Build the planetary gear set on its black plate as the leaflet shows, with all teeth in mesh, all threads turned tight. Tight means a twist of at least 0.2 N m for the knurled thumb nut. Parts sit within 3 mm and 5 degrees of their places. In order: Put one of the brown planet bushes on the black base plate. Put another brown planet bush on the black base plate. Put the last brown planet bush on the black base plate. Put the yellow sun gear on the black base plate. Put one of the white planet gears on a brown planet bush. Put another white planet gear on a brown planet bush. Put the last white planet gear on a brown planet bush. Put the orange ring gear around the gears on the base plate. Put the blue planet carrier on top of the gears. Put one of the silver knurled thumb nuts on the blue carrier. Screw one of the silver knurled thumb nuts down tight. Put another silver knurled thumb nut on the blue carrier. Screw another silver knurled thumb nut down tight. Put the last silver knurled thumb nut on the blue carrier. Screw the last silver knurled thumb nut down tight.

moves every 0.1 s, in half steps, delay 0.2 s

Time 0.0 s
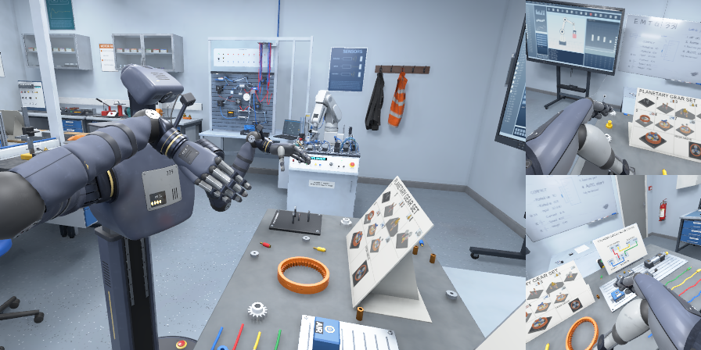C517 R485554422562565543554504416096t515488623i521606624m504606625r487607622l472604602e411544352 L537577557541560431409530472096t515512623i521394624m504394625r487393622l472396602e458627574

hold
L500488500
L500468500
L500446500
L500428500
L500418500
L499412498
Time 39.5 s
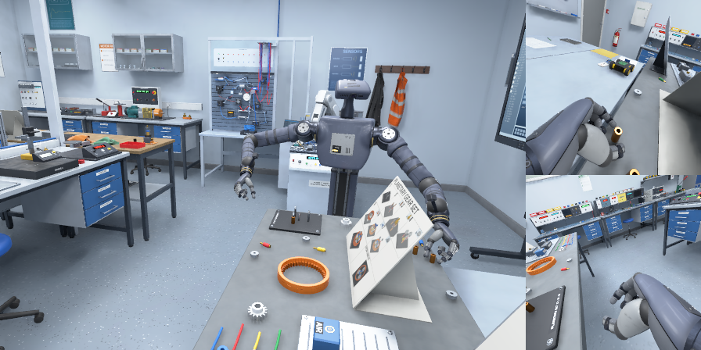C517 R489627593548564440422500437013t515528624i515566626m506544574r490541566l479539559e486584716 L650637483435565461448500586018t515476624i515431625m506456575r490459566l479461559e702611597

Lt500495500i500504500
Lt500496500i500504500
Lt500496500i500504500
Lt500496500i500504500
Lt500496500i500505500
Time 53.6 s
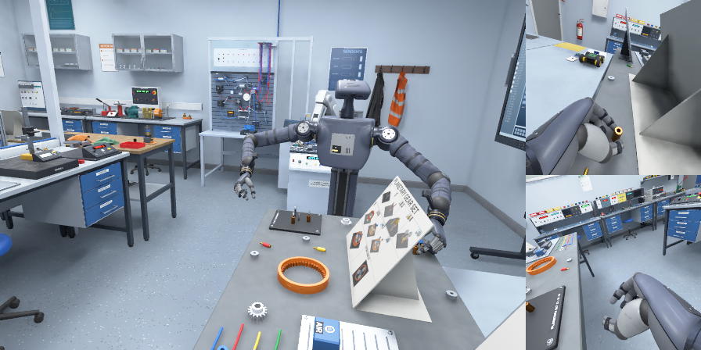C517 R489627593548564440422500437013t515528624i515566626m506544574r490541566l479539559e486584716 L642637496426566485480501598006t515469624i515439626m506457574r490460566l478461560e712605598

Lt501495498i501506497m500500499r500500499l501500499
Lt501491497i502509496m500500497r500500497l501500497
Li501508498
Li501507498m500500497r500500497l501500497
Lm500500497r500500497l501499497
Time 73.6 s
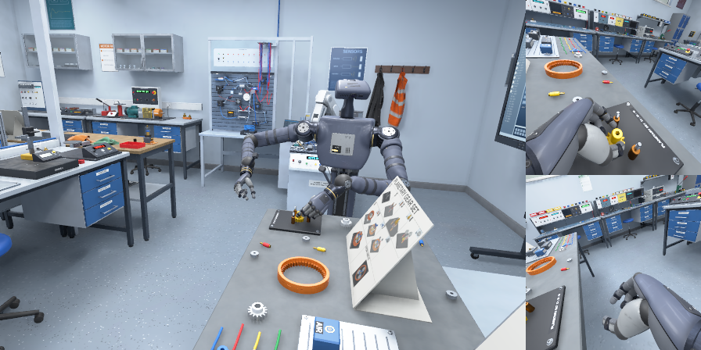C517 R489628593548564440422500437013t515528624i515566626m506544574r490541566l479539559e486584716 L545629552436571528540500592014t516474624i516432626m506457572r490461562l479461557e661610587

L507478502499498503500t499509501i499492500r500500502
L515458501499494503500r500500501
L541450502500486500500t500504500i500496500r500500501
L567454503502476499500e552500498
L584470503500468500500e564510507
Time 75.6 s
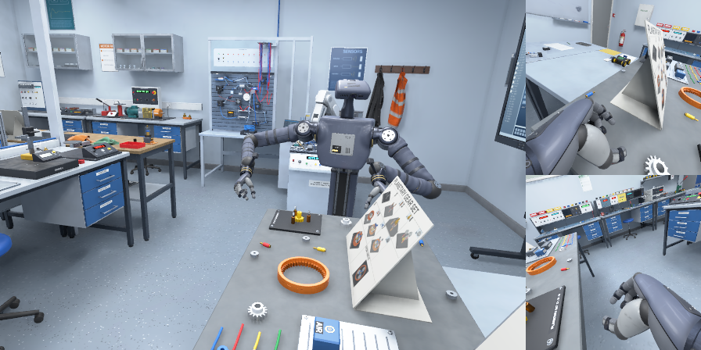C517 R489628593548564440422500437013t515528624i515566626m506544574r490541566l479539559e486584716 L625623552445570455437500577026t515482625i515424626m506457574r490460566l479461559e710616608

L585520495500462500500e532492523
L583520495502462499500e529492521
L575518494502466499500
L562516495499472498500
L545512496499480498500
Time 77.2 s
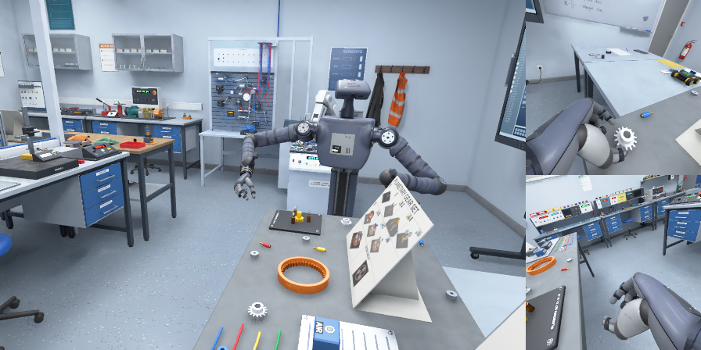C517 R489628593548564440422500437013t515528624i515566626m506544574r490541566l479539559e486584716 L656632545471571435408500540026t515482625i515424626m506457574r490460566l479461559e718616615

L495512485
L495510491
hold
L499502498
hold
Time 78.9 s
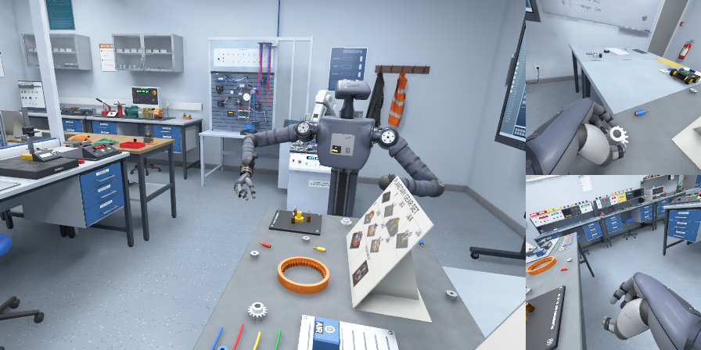C517 R489627593548564440422500437013t515528624i515566626m506544574r490541566l479539559e486584716 L654635541472571435408500540018t515477625i515429626m506457571r490460563l479461557e716617613

Li501509498m500500497r500500497
Lm500500497r500499497l500499498
L500496500m500500497
L496478501
L485456501500504500500m500499499r500499499l500499499
L463446503500514500500
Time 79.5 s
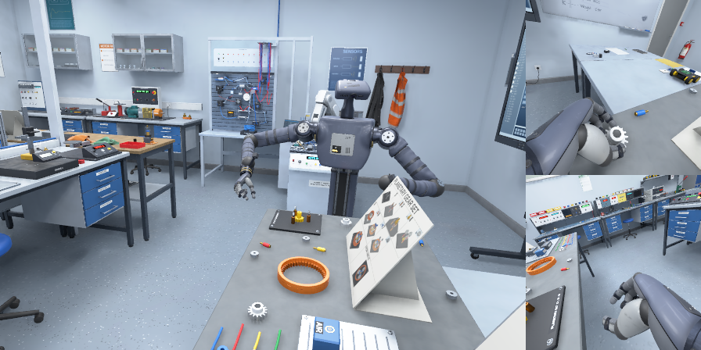C517 R489628593548564440422500437013t515528624i515566626m506544574r490541566l479539559e486584716 L654634541472571435408500540019t515477625i515429626m506457565r490460558l479460553e715616613

L438446505500524500500e474494469
L418460509500530500500r499499499e464498466
L405474509500534500500e457506471
L399482509501536502500t501490498i501510498m500499499e454508474
L399484509501538502500e454506474
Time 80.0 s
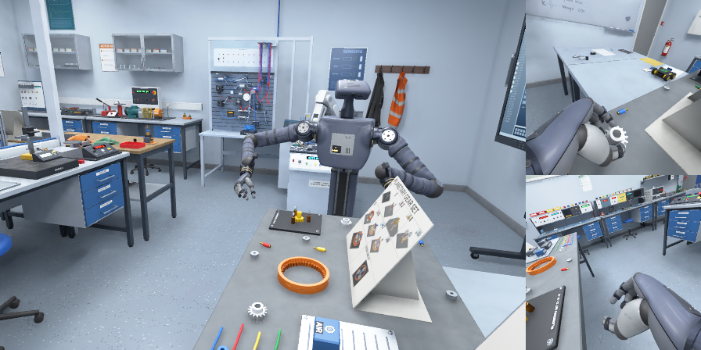C517 R489628593548564440422500437013t515528624i515566626m506544574r490541566l479539559e486584716 L638622542460571442418501557019t515477625i515429626m506456565r490458557l479459552e707616605

L401484508500538500500t501489498i501511498r500499499l500499499e453504475
L401484508500536500500t501487497i501513497m500500499e451502475
L399486509499536503500t501486497i502514497e451498477
L399486509499538503500t501484496i502516496
L399486509500538500500t501482495i502517495
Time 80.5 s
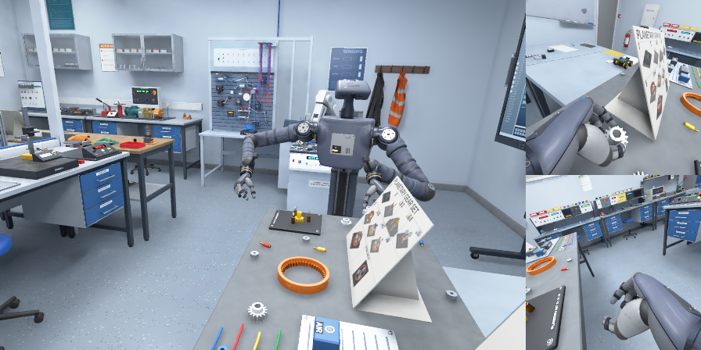C517 R489627593548565440422500437013t515528624i515566626m506544574r490541566l479539559e486584716 L609617545442571460443500582019t515477625i515429626m506455563r490457556l478458551e693617598

L400484506500536500500
L400484506501536502500e446486475
L398486507501538502500e446482475
L398488507500538500500e443484478
L401490508500536500500e443484483
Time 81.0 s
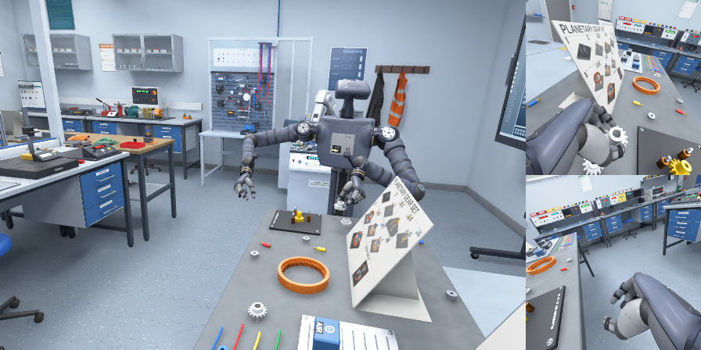C517 R489628593548564440422500437013t515528624i515566626m506544574r490541566l479539559e486584716 L580613548432571482475500597019t515476625i514429626m506455563r490457556l478458551e677614591

L413502506501530502500e452486490
L431514504499524503500
L458524502499516503500
L481528501501508502500
L496522499t501485496i502515496r500499499
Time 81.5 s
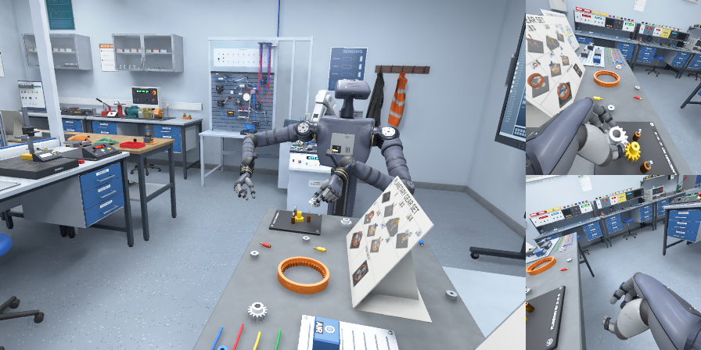C517 R489628593548564440422500437013t515528624i515566626m506544574r490541566l479539559e486584716 L556614551429571502504500600019t515476625i514429626m506455563r490457556l478458551e665612588

L500508500t501490498i502510498m500500499
Lt501491498i502509498m501500500
Lm500500501r500500501
Lr500501501l500501501
L502504499
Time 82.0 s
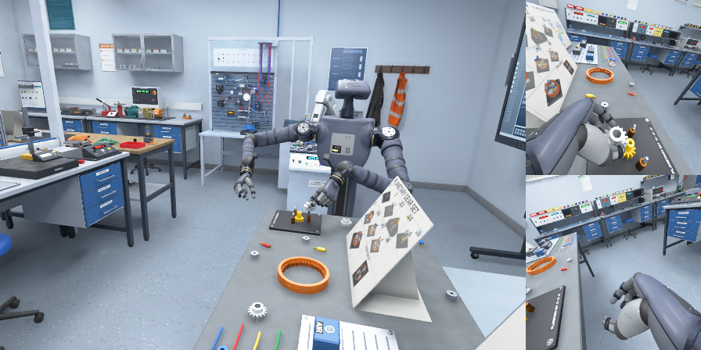C517 R489628593548564440422500437013t515528624i515566626m506544574r490541566l479539559e486584716 L555617551429570504506500600019t515477624i515429626m507455563r490457556l478458551e665613589

L500508500
L500510500
L500510500
L500510500
L500510500
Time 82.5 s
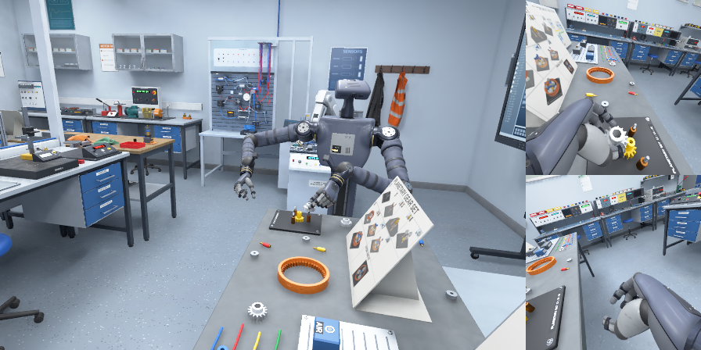C517 R489628593548564440422500437013t515528624i515566626m506544574r490541566l479539559e486584716 L554619551429570504506500600020t515477624i515429626m506455564r490458557l478459552e665614590

L500510500
L500510500
L500510500
L500510500497498499500
L502510499
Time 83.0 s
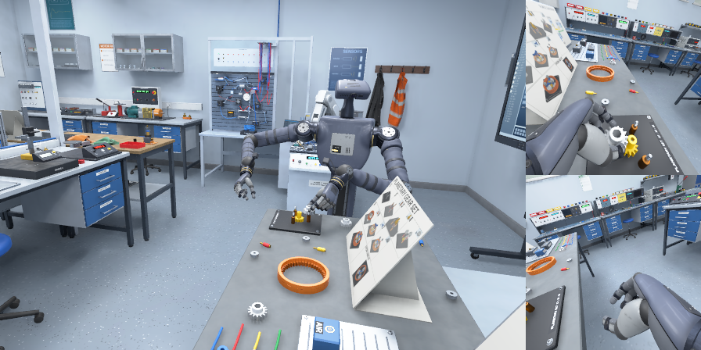C517 R489628593548564440422500437013t515528624i515566626m506544574r490541566l479539559e486584716 L554622551429570504506500600020t515477624i515429626m506455564r490458557l478459552e665615591

L500510500500500500500
L500510500
L501510502
L503512501
L502512499
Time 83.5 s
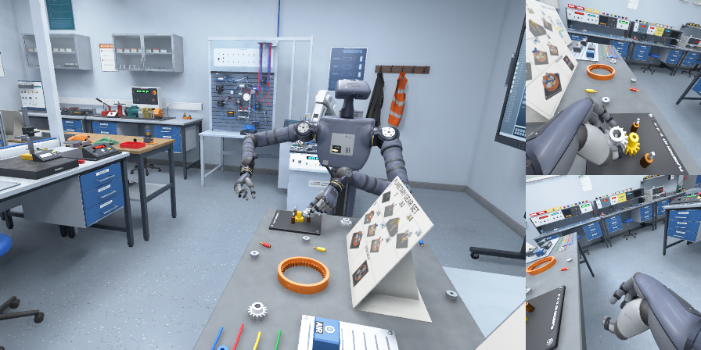C517 R489627593548564440422500437013t515528624i515566626m506544574r490541566l479539559e486584716 L554625551429571503505501600020t516477624i516430626m506455564r490458557l478459552e665616592

L501510497
L499510498i500505499l501500500
L499510498
L500510500i500505499e504500499
L502512499t500490498i500506499
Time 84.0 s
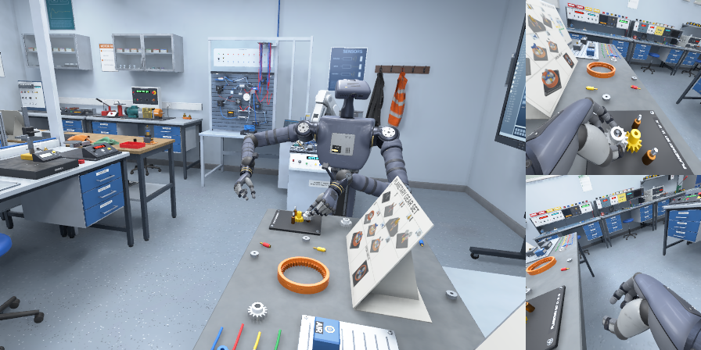C517 R489627593548564440422500437013t515528624i515566626m506544574r490541566l479539559e486584716 L555628551429571503505501600017t515476624i516434625m506455564r490458557l478459552e666617593

L499516498t500489498i501508499r500499499l500499499
L498512501i501508498m500500499
L501510502t500496499i501504499
L500508500
L500506500m500500501r500500501l500501501
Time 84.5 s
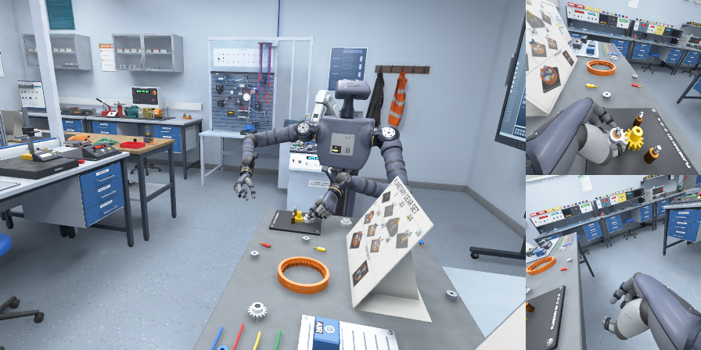C517 R489628593548564440422500437013t515528624i515566626m506544574r490541566l479539559e486584716 L555631551429571503505501600013t515473624i515435625m506455563r490457556l478458551e666618593

Lt500495499i501506499
Lt500494499
Lt500493499i501508498
Lt500491498i501510497m500500499r500500499l501499499
Lt500493499i501508498
Lt500498500i500502500m500500499l500501500
Lt500501500i500499500m500500501r500500501l500501501
Lt500502500i500497500
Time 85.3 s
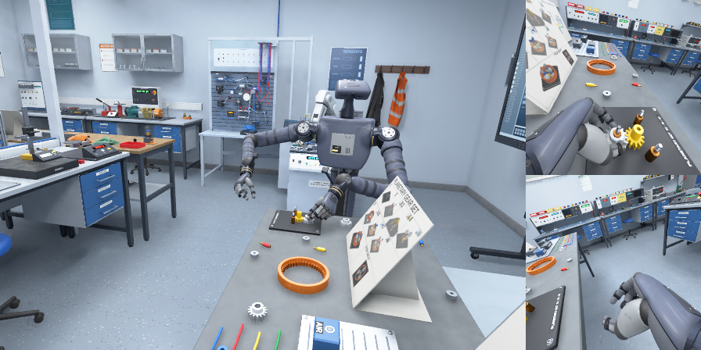C517 R489627593548564440422500437013t515528624i515566626m506544574r490541566l479539559e486584716 L555632551429570503505501600013t516473624i516434625m506455563r490457556l478459551e666618593

Lt500503500i500497500
hold
Lt499503500
Lt499501500i500499500
hold
Li500499500m500500501r500501501l500500501
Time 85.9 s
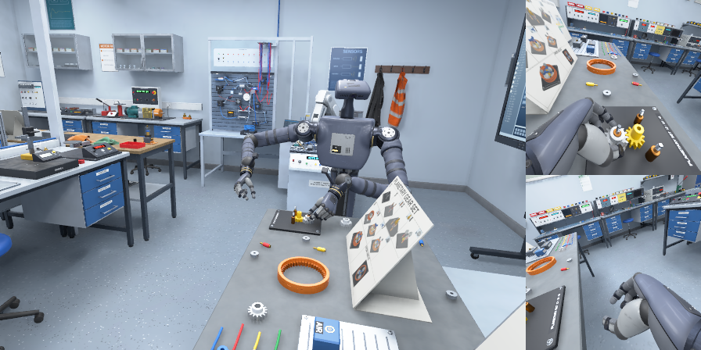C517 R489628593548564440422500437013t515528624i515566626m506544574r490541566l479539559e486584716 L555632551429571503505501600019t516476624i516430625m506455564r490457557l478459552e666618594

Lt500501500i500499500m500501505r500501502l501502503
Lt499501500i499498500m500501506
Lt499502500m500500506r500503504l501502503
R504500499t500496500i500503500 L502496499m500500505r500503504l500500502
R519496495500498500500t500490500i500509500 L502478499m500500502l500500502
R539492490500494500500i500509500 L506456498501500502500m500500502r500500502l500500502
R560488484500492500500e500512483 L516436498501502504500
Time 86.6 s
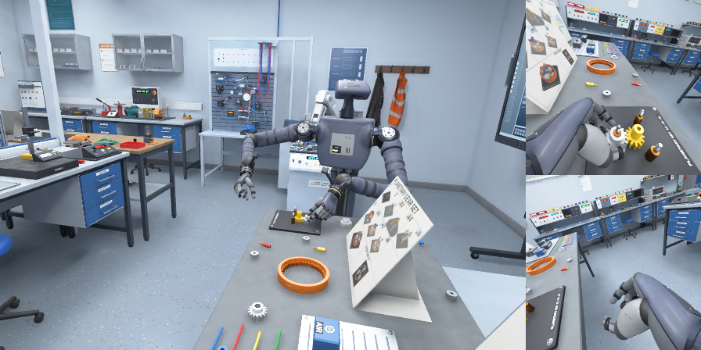C517 R490627593548564441422500437016t515526624i515568626m506544574r490541566l479539559e486585716 L555631551429571503505501600021t515478624i515428625m506456572r490461563l479461556e666618593

R579484478501490502500e500516477 L532424499499502504500r500500502l500500502
R587482475501488502500e504526469 L548422497500504506500m500500501r500500502
R590482474500488500500e506534464 L563426496502504510500r500499501
R592482473500488500500 L571430496502506512500r500499501
R592484473501488502500 L573432497502506512500e575472494
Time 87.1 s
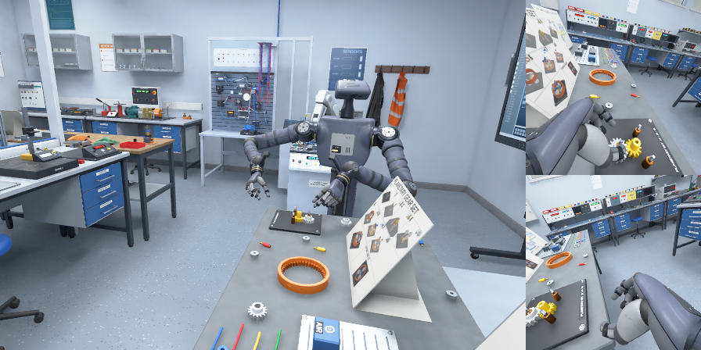C517 R510624587553565445428500430027t515518624i515576626m506544574r490541566l479539559e487591709 L563612550426567505507501600021t515478624i515428625m507456574r490461565l478461559e675612589

R592488473501488502500 L573434497502506512500e575468496
R592490473500488500500 L573434497502506512500e573470501
R592492471500486500500 L573434497502506512500e570470506
R590494467500486500500 L573434497502506512500e570466511
R589502463500486500500 L573434497502506512500
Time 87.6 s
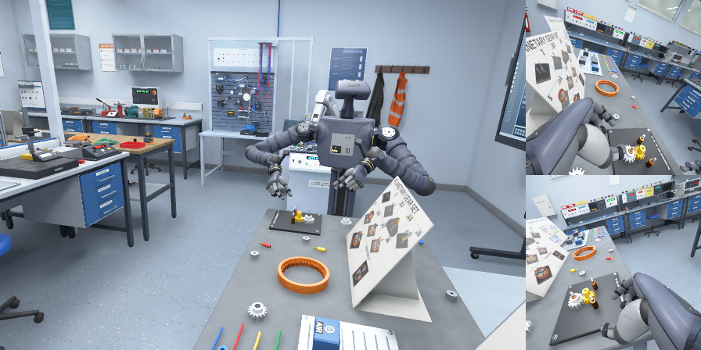C517 R536620580558565452437499422027t515518624i515576626m506544574r490541566l479539559e491601694 L583593550419558510512500599021t515478624i515428625m507456574r491460566l478461559e696604589

R588508460501488502500 L573436495502504512500
R585514459501488502500 L564444496502504510500
R584516457503486501500e538522429 L552452496501504508500
R581520454500486500500e541516430 L537464497502504506500
R578522452500486500500 L526476497501502504500
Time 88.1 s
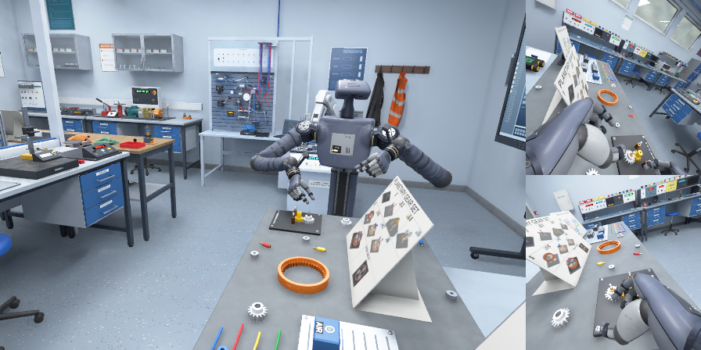C517 R560622570564566461448500415027t515518624i515576626m506544574r490541566l479539559e501610674 L602576549414549514516500599021t515478624i515428625m507456574r491460566l478461559e712595593

R568520458500488500500 L515486499
R555518465501490502500 L504496501501502502500
R542514474501494502500
R529510481500496500500 L500500500500500500500
R514504491
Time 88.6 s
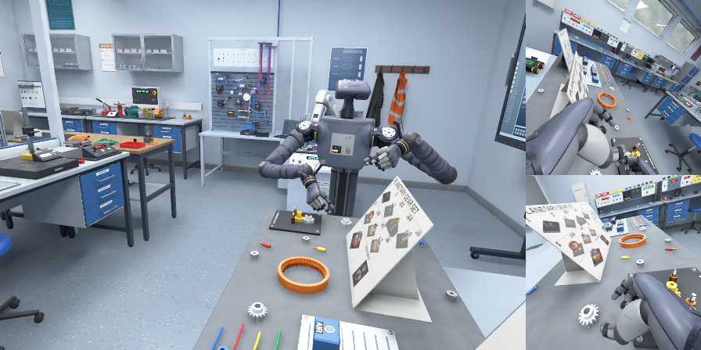C517 R579628558567567469458500409027t515518624i515576626m506544574r490541566l479539559e512613659 L607571549413547516518500598021t515478624i515428625m507456574r491460566l478461559e715594594

R504500499
hold
L498500501
R502500499
R509504497
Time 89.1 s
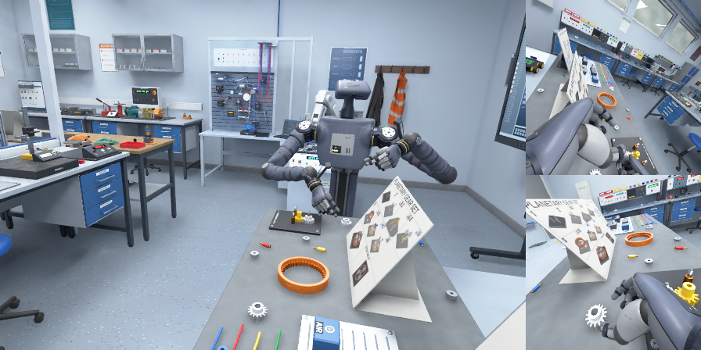C517 R582629557568567470459500409027t515518624i515576626m506544574r490541566l479539559e514614658 L607571549413547516518500598021t515478624i515428625m507456574r491460566l478461559e715594594

R517508494
R524512489500498500500
R529516487
R528516490
R524516491e517506489
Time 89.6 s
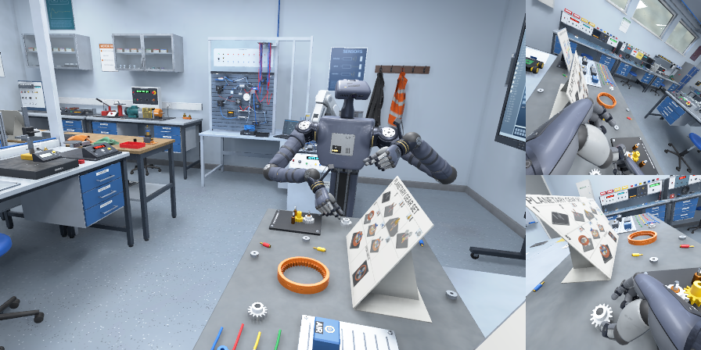C517 R587631554568567470460500408027t515518624i515576626m506544574r490541566l479539559e518616655 L607571549413547516518500598021t515478624i515428625m507456574r491460566l478461559e715594594

R517514494e512504493
R511510496e509504497
R506506498
hold
hold
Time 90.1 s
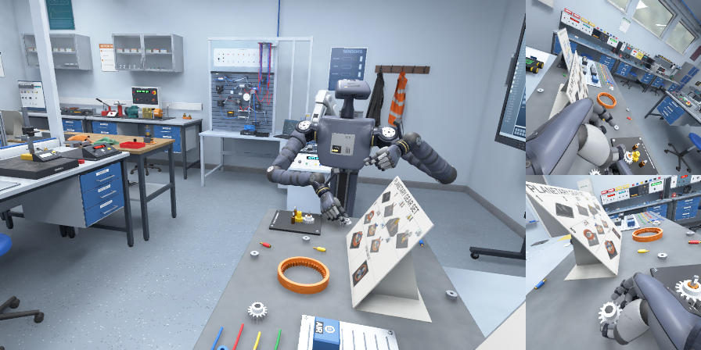C517 R592635553568567470460500408027t515518624i515576626m506544574r490541566l479539559e521617653 L607571549413547516518500598021t515478624i515428625m507456574r491460566l478461559e715594594

Rt500505500i500495500
Rt500506500i500494500
Ri500494500
Rt500504500i500494500
Rt500504500i500494500
Rt500504500i500494500
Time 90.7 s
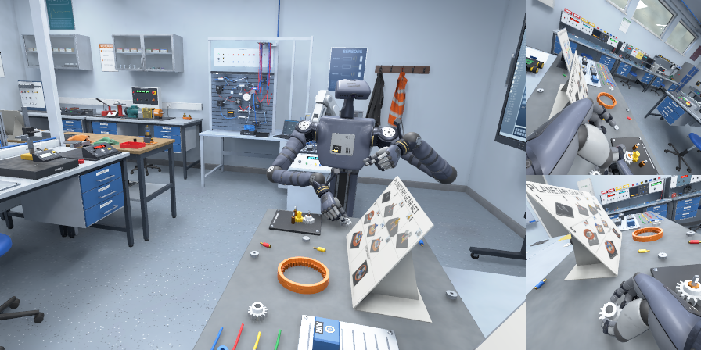C517 R592635552568567470460500408018t515524624i515569626m506544574r490541566l479539559e521617653 L607571549413547516518500598021t515478624i515428625m507456574r491460566l478461559e715594594

Rt500504500i500494500
Rt500504499i500495498
Rt501510497i502490496m500500497r500500497l500501498
Rt501516496i502485495l501500497
Rt501516496m500500497r500500497l501501497
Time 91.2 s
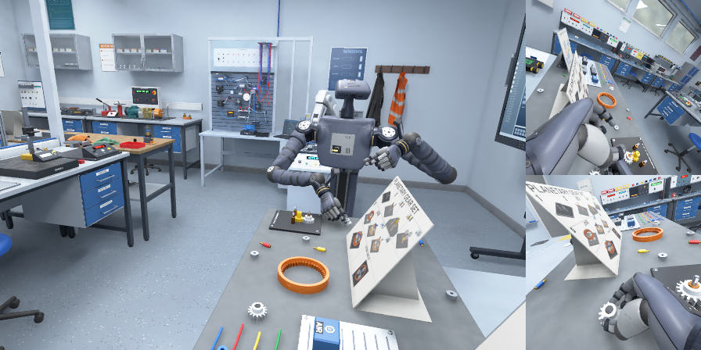C517 R592635552568567470460500408014t515526624i515564625m506544574r490541566l478539559e521617653 L607571549413547516518500598021t515478624i515428625m507456574r491460566l478461559e715594594

Ri502485496m500500497r500500497l501501498
Rt501513496i502487496m500500497r500500497l501501498
Rt500508498i501492498m500500497r500500497l500500498
Rt500506498i501494498m500500497r500500497l500500498
R500496500m500500497l500500498
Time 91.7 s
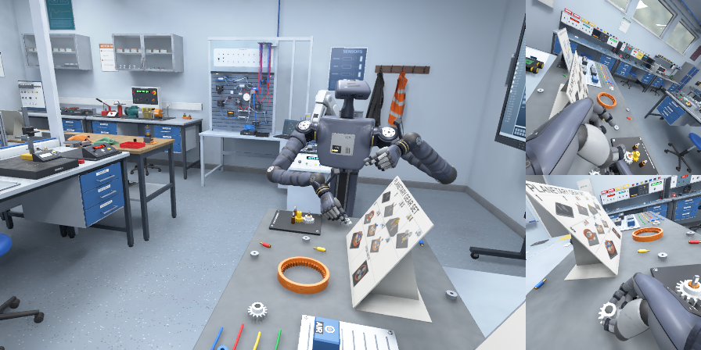C517 R592635552568567470460500408013t515526624i515564625m507544568r490540561l479540554e521617653 L607571549413547516518500598021t515478624i515428625m507456574r491460566l478461559e715594594

R498480501m500500497r500501498l500501498
R492460503500502500500
R477446506500504500500
R457440511500506500500r500501499
R436450517500510500500
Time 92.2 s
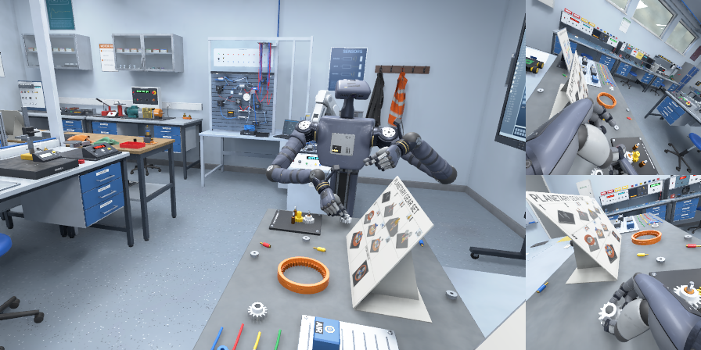C517 R589627553568567469458500409014t515526624i515564625m507544565r490541558l479541552e519614653 L607571549413547516518500598021t515478624i515428625m507456574r491460566l478461559e715594594

R420466519499512498500e451480535
R411474519499514498500e449480542
R412476521500514500500e454482542
R414478521500514500500e456482544
R414478521500514500500
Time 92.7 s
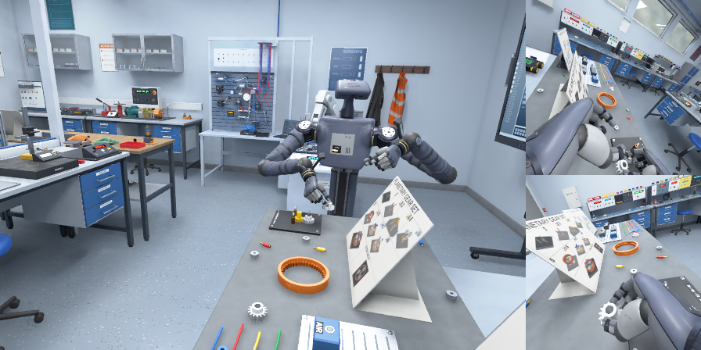C517 R567617558564567461448500415014t515526624i515564625m507544565r490542557l479541552e507609662 L607571549413547516518500598021t515478624i515428625m507456574r491460566l478461559e715594594

R411476519500514500500
R414482521500512500500
R428496518500510500500
R445512513500510500500
R466524506
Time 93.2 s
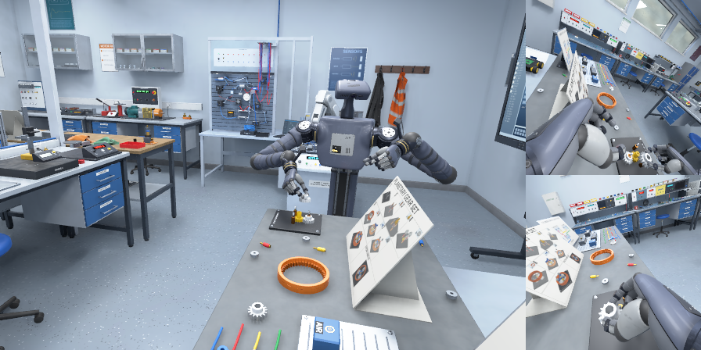C517 R544612563558567453438500422014t515526624i515564625m507544565r490542557l479541552e497604674 L607571549413547516518500598021t515478624i515428625m507456574r491460566l478461559e715594594

R484528502500502500500
R496520501
hold
hold
Rt502507499i501494499
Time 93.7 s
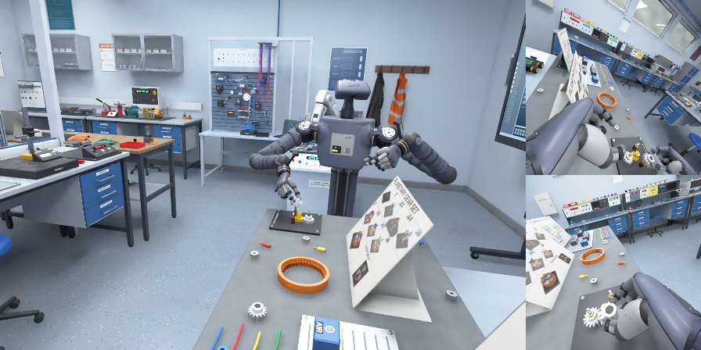C517 R539617564557566452436500423014t515526624i515564625m507544565r490542557l479541552e497606678 L607571549413547516518500598021t515478624i515428625m507456574r491460566l478461559e715594594

hold
R497502499500504500500
R497506497502506499500
R497510499e500498500
R498510501
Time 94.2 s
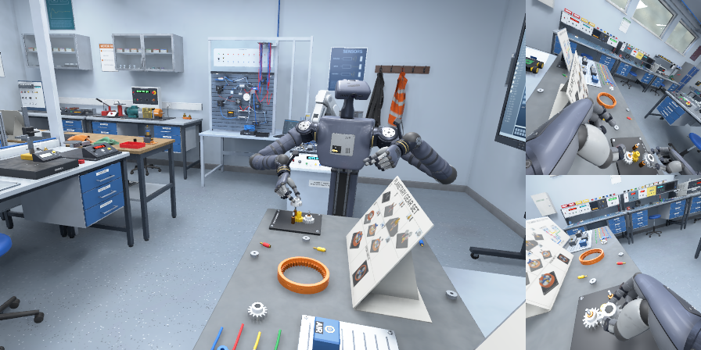C517 R539618564556567451434500425013t516526624i515565625m507544565r490542557l479541552e497606678 L607571549413547516518500598021t515478624i515428625m507456574r491460566l478461559e715594594

R498510501
R500510500
R502510499
R502510499t500506499i501493498
R500510500
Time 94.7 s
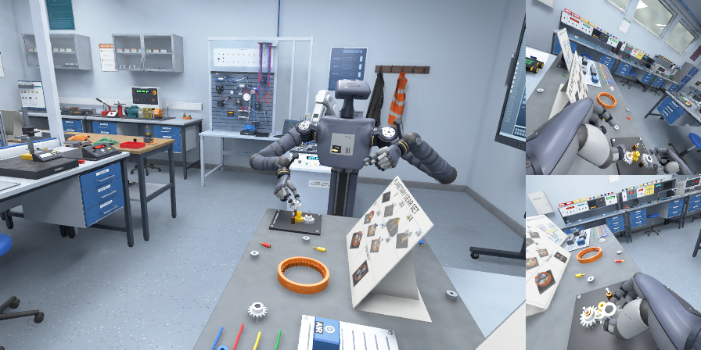C517 R539621564556567451434501425013t516526624i515565625m507544565r490542557l479541552e497607678 L607571549413547516518500598021t515478624i515428625m507456574r491460566l478461559e715594594

R498510501
R501510502
R501510502
R500510500
R500510500
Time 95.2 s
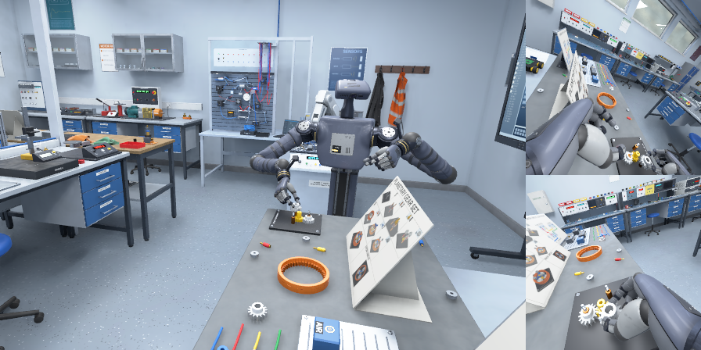C517 R539624564556567451434501425014t516526624i515564625m507544565r490542557l479541552e498608679 L607571549413547516518500598021t515478624i515428625m507456574r491460566l478461559e715594594

R500512500t499508499
R500516500t499510498i500493498
R498518501t499511497i500491498m500501499r499501499
R498516501t500512497i501489498l500501499
R500510500t501507499i501493499
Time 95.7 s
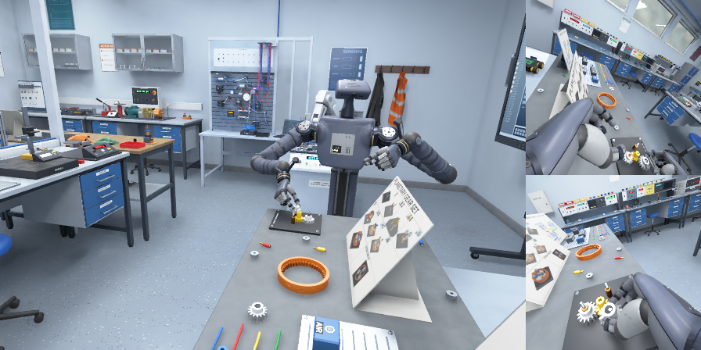C517 R539627564556567451434501425013t515527624i515565625m507544564r490542557l479541552e498609680 L607571549413547516518500598021t515478624i515428625m507456574r491460566l478461559e715594594

R500510500
R500510500i501493498l500500501
R500510500t501507498
R502510499
R502510499
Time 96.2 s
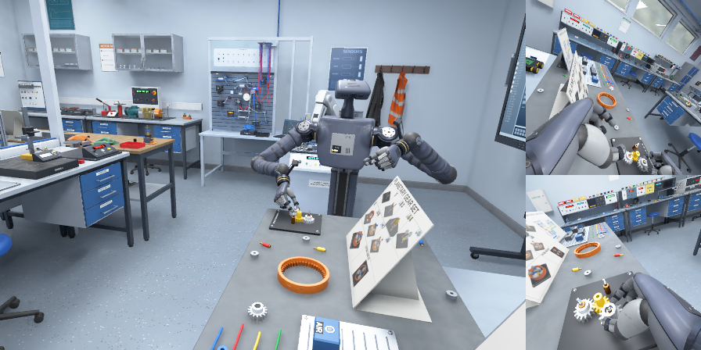C517 R539630564556567451434501425014t515526625i515565626m507545564r489543557l478542552e499610680 L607571549413547516518500598021t515478624i515428625m507456574r491460566l478461559e715594594

R500508500
R500506500
R502504499
hold
Rl501499500
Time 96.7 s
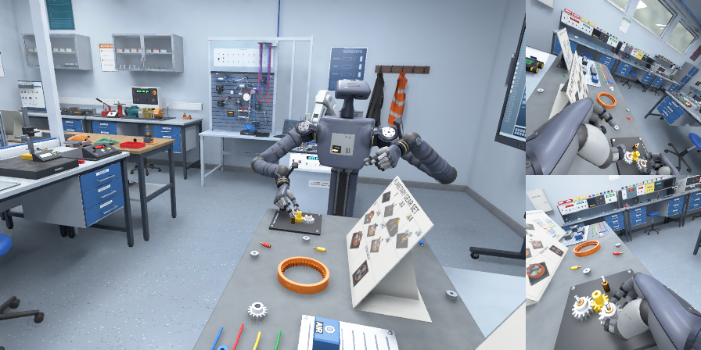C517 R539632564556567451434501425014t515526624i515565625m507545564r489543557l478542552e500611680 L607571549413547516518500598021t515478624i515428625m507456574r491460566l478461559e715594594

Rt501509498i502492498
Rt501505499i501495499
Rt500502500i500498500l500501500
Rt500499500i500501500
Rt500498500i500502500
Rt500497500i500503500
Rt500495500i500504500
Rt500495500i500505500m500499505r500500503l500499501
Rt500497500m500498507r500498506l501497503
